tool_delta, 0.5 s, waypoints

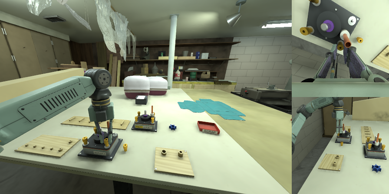R -168 279 346, 0 100 -1, 96 0 29, 18. Base. Camera 372, 0 28 96, 100 0 0

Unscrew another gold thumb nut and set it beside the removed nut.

R501501500500500489510 B500500500
